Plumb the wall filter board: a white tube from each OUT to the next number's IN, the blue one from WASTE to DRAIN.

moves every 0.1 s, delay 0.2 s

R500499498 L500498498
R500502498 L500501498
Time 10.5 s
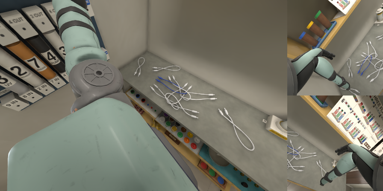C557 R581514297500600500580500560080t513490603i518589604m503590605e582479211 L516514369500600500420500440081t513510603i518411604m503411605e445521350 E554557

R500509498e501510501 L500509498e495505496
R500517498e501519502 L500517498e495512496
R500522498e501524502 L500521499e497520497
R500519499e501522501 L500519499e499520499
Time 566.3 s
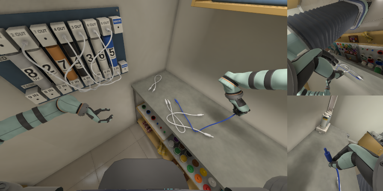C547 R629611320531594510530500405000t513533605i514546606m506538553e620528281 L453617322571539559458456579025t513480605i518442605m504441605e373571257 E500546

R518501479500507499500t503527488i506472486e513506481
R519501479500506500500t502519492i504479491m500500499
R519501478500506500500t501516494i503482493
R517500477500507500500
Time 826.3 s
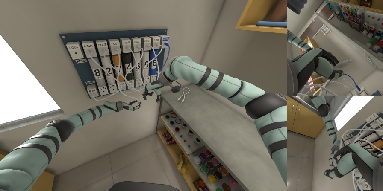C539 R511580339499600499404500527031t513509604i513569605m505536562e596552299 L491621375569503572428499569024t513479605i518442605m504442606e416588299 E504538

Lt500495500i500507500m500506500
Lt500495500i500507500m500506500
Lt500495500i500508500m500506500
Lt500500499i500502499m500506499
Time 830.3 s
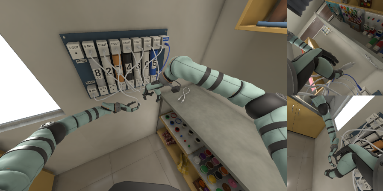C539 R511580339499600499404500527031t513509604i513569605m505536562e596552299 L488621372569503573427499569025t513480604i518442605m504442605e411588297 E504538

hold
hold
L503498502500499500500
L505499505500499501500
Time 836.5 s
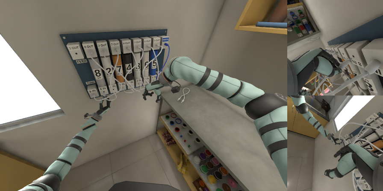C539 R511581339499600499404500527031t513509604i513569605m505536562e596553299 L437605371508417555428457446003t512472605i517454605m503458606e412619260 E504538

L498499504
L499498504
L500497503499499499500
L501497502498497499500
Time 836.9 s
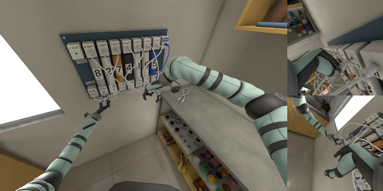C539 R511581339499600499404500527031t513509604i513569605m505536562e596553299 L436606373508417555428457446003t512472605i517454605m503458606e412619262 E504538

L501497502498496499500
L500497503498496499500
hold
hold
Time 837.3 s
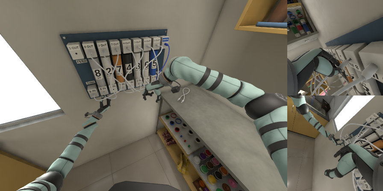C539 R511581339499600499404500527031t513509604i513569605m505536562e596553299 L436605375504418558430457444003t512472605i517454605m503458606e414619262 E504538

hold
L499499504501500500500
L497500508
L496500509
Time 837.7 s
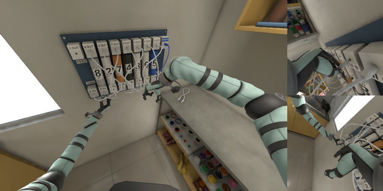C539 R511581340499600499404500527031t513509604i513569605m505536562e595553300 L436605375503419558430457443003t512472605i517455605m503458606e414619262 E504538

L496500508
L496499508
L495499509
L494499509
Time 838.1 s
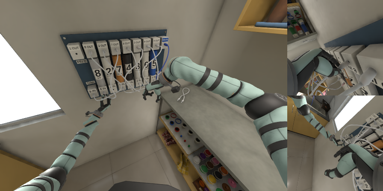C539 R511580340499600499404499527031t513509604i513569605m505536562e595553300 L435606379503418557430457443003t510472605i517455605m503458606e415618267 E504538

L494499509
L494498507t507488497m501504498
hold
L496497504
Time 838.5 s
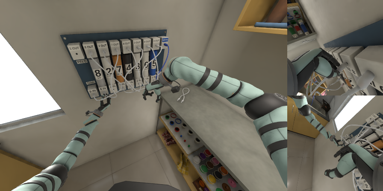C539 R511580340499600499404499527031t513509604i513569605m505536562e595553301 L434606380503418557430457443005t503474604i517456605m503458605e415618269 E504538

L495497504t511485497i500506498m501504498
hold
Lt511483497i500507498m501505498
Lt511486497i500505498m500504498
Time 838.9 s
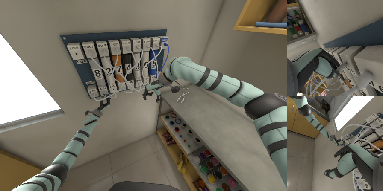C539 R511580340499600499404499527031t513509604i513569605m505536562e595553301 L433606380504418557430457443004t502474604i517456605m503458605e415617269 E504538

Lt511489499i500504499
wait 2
L497498503t511488498
L499498501
L500498500
L500498499
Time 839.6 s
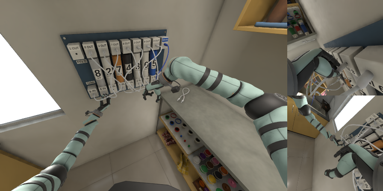C539 R511581340499600499404499527031t513509604i513569605m505536562e595553300 L434606380504418557430457443005t502474604i517456605m503458606e415617268 E504538

hold
hold
hold
Lt510489498i500503499m501502499
Lt509496499i500496500m500495500
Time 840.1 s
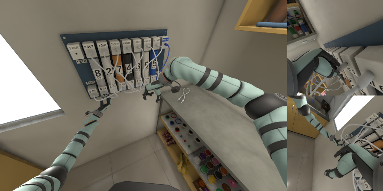C539 R511581340499600499404500527031t513509604i513569605m505536562e595553300 L434606379503418558430457443004t503474604i518455605m503458606e415618267 E504538

Lt509503500i500489500m500486500
Lt509505500i500487500m500485500
Lt508505500i500489500
Lt504504500i500495500
Lt501502500
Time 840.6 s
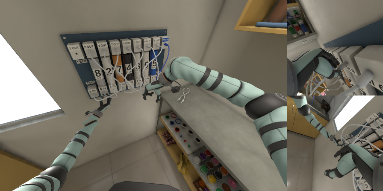C539 R511580340499600499404500527031t513509604i513569605m505536562e595553300 L434606379503418558430457443017t511477605i518447605m503447605e415618267 E504538

Lt499500500
L501498494499503497500
L501500489497509491500
L501501487496513488500
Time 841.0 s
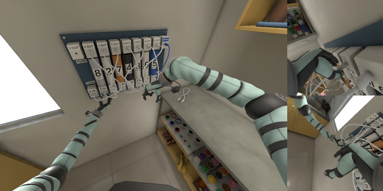C539 R511581339499600499404500527031t513509604i513569605m505536562e596553299 L434606379503418558430457443025t514480604i518442605m503442606e415618266 E504538

L500500488497512489500
L500497493498509492500
L500491501
L501490504t500495500i500505500m500506500
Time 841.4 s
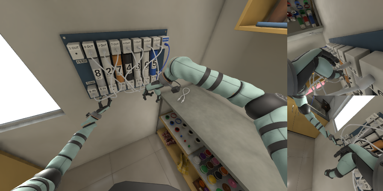C539 R511581339499600499404500527031t513509604i513569605m505536562e596553299 L434607374500421562416466457025t513480604i518442605m503442606e411617264 E504538

L501494502500500500500
Lt500495500i500506500m500506500
Lt500496500i500506500m500506499
Lt500496500i500506500m500506499
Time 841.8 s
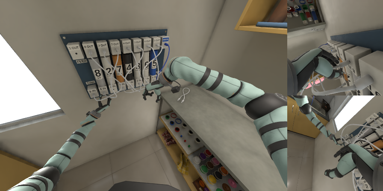C539 R511581339499600499404500527031t513509604i513569605m505536562e596553299 L434605375500422562414469461018t513476604i518445606m503446606e410616265 E504538

Lt500496500i500506500m500507499
Lt500496500i500506500m500506500
Lt500496500i500501500m500506500
Lt500495500i500500499m500507499
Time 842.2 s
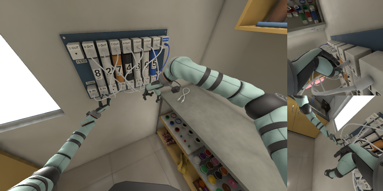C539 R511581339499600499404500527031t513509604i513569605m505536562e595553299 L434605375500422562414469461008t513472604i518451606m503451606e410616265 E504538

Lt500496499i500506498m500504498
Lt500492497i499509498m501505497
hold
hold
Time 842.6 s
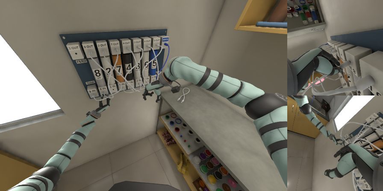C539 R511581339499600499404500527031t513509604i513569605m505536562e595553299 L434605375500422562414469461004t513470605i518453605m503453607e410616265 E504538

hold
L499499501503498501500m500505498
L499501504505497502500
L498501506504498502500
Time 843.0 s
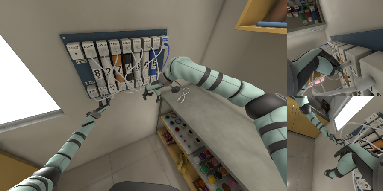C539 R511581339499600499404500527031t513509604i513569605m505536562e595553299 L434605375500422562414469461003t513470605i517455606m504453606e410616265 E504538

L496500508i500506498
L495500510
L494499510
L494498510
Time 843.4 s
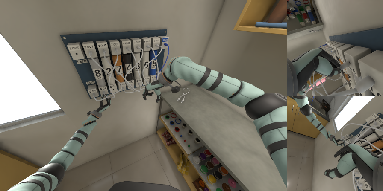C539 R511580340499600499404499527031t513509604i513569605m505536562e595553300 L434606378501419558415469457003t509471604i517457606m504455606e413616270 E504538

L495497508
L496496507
L497495505
L497494503
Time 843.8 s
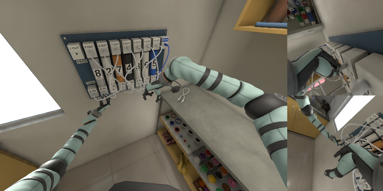C539 R511581340499600499404499527031t513509604i513569605m505536562e595553300 L433607380501419558415469457003t504472604i518459605m504454606e413615272 E504538

L497495503
hold
hold
hold
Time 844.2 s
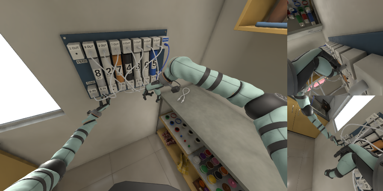C539 R511580340499600499404499527031t513509604i513569605m505536562e595553300 L432607380501419558416468457003t506472604i518459605m503454606e413614272 E504538

L498496502
L498497501
L499497500
hold
L499497500t504492498m500505498
hold
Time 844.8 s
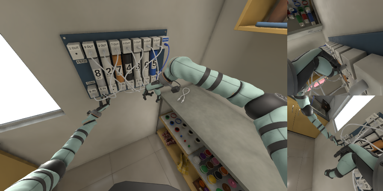C539 R511581340499600499404500527031t513509604i513569605m505536562e595553300 L432607379501419558416468457002t508471604i518459605m503454606e413615271 E504538

hold
Lt501496499i500501499m500503499
Lt500501500i500499500m501500500
Lm500499500
L500496500t500502500i500498500m500498500
Lt500502500i500497500m500498500
Lt500503500i500496500m500497500
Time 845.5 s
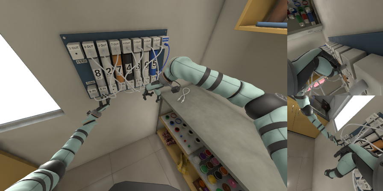C539 R511581340499600499404500527031t513509604i513569605m505536562e595553299 L432607379501419558416468457003t508471604i518458605m503452606e413615271 E504538

L500497499t502509500i500486500m500490499
Lt504511500i500482500m500488499
Lt504507500m500492499
Lt502501500i500495500m500498500
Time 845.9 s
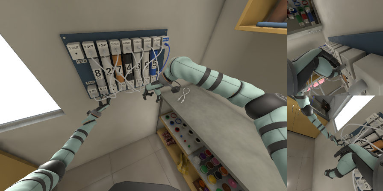C539 R511581339499600499404500527031t513509604i513569605m505536562e596553299 L432606379500419558416469457012t508475604i518453605m503448606e413615270 E504538

Lt501498500i500501500
hold
L502499495499501499500m500501500
L503499489498502497500
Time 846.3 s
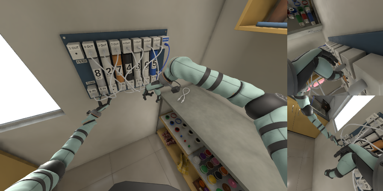C539 R511581339499600499404500527031t513509604i513569605m505536562e596553299 L432606379500419558416469457027t512481604i518441605m503441605e413615271 E504538

L504499486498502496500
L504498487498502497500
L503495493498502498500
L501491501
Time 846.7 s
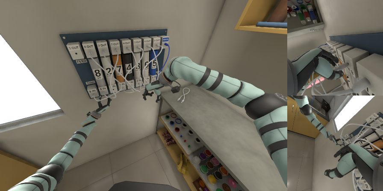C539 R511581339499600499404500527031t513509604i513569605m505536562e596553299 L433607376498420560413471459026t512480604i518442605m503442605e412616266 E504538

L500491505
hold
hold
L501498498t500498501i500501501m500503500
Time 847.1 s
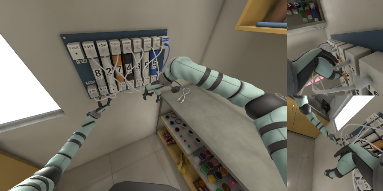C539 R511581340499600499404500527031t513509604i513569605m505536562e596553299 L434604376498421562412472461026t512480604i518442605m503442605e411616266 E504538

Lt500496501i500503501m500505500
Lt500495500i500504500m500505500
Lt500494500i500506500m500505500
Lt500494500i500506500m500505500
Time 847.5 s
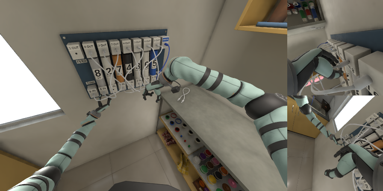C539 R511581339499600499404500527031t513509604i513569605m505536562e596553299 L434604376498421562412472461023t512479605i518442606m503444605e411616266 E504538

Lt500494500i500505500m500506500
Lt500494500i500506500m500506500
Lt500494499m500507499
Lt500494499i500501499m500507499
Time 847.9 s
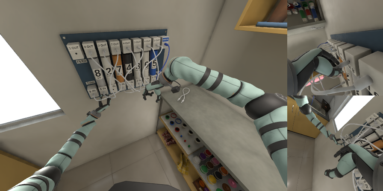C539 R511581339499600499404500527031t513509604i513569605m505536562e595553299 L434604376498421562412472461010t512472605i518449606m503449606e411616266 E504538

Lt500498499i500502499m500503499
Lt501491498i499508498m501504498
Lt501491497
hold
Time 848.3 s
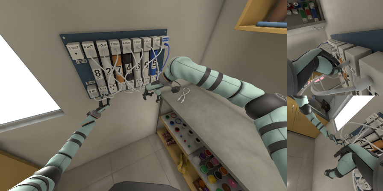C539 R511581339499600499404500527031t513509604i513569605m505536562e595553299 L434604376498421562412472461005t512469605i518451606m503452607e411616266 E504538

Lm500505498
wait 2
L499499501504498501500
L499501503506496502500
L498501506
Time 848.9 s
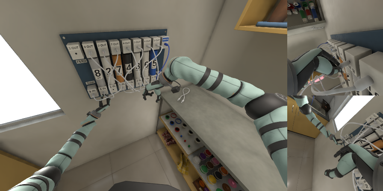C539 R511581339499600499404500527031t513509604i513569605m505536562e595553299 L434604375498422562412472461004t512468605i517452606m503452606e411616266 E504538

L497500508
L495500509
L494500511500500500500
L494500511
